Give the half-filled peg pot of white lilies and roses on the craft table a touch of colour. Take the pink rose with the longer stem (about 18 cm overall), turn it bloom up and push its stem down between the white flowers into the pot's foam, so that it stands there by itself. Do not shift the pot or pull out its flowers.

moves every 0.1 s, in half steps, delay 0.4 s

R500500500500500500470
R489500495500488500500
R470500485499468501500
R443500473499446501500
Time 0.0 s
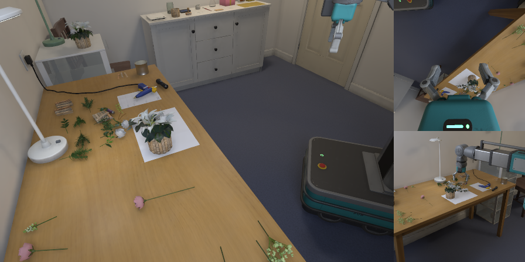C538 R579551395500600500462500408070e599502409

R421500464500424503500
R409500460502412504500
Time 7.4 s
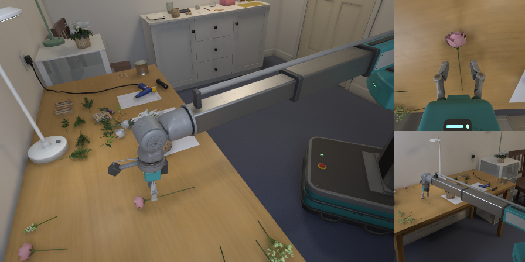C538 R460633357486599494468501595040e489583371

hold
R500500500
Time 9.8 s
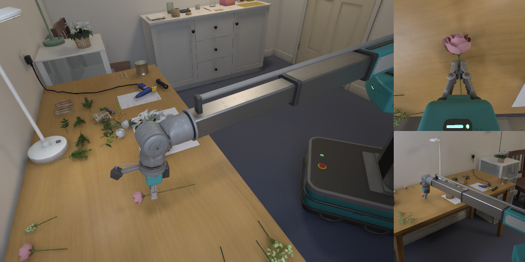C538 R460634357486599494468501595001e490586371

R500466500e499468499
hold
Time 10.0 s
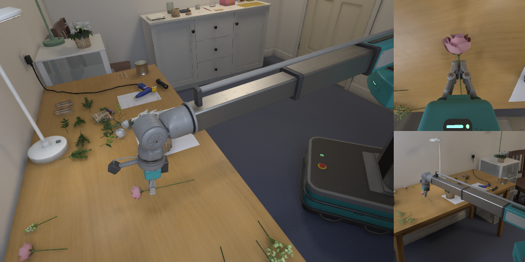C538 R460629357485599494468501595001e490581371

hold
hold
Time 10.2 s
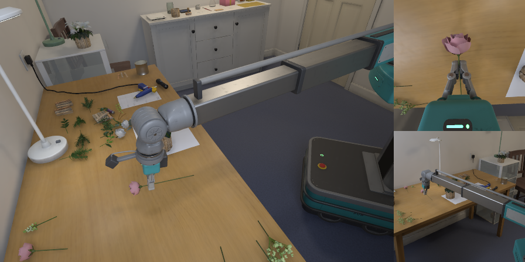C538 R460624357485599494468501595001e490576371

hold
hold
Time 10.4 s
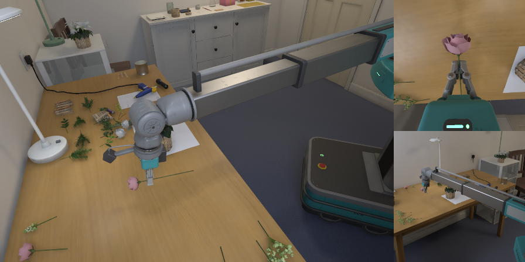C538 R460620357486599494468501595001e490572371

R495500517510504504500
R491498536520510508500
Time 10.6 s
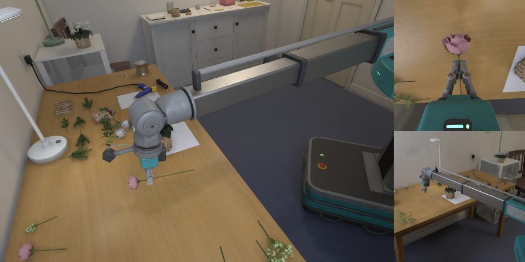C538 R460620357486599494468501595001e490571371

R486494553529518513500
R482488565534524519500
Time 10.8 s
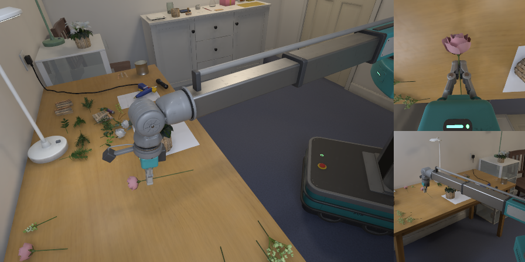C538 R460620357486599494468501595001e490572371

R482480571536526523500
R483474570536528526500
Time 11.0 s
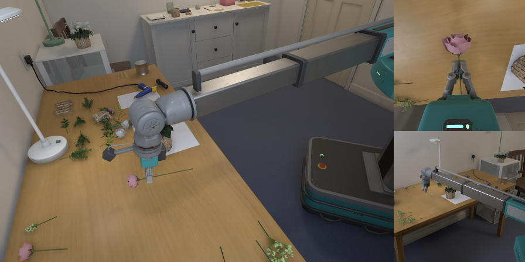C538 R459620359484599500470496595001e490572371

R484468563533528526500
R484464560530528529500
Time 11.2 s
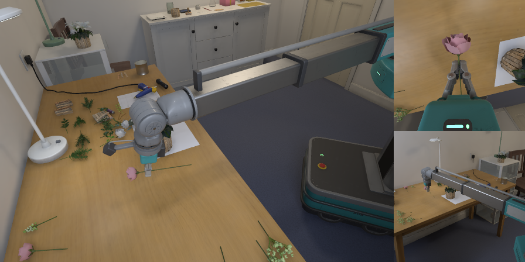C538 R458619365479597512478483596001e490572371

R487458557530528532500
R491454553528528535500
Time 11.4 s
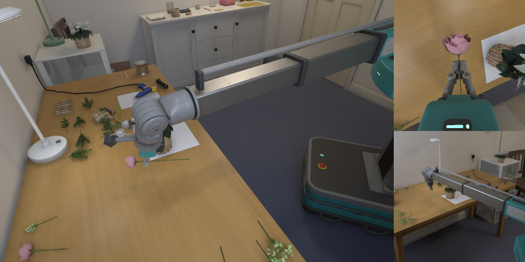C538 R456617373472592527490469595001e491572371

R493452548525528535500
R494448547523526536500
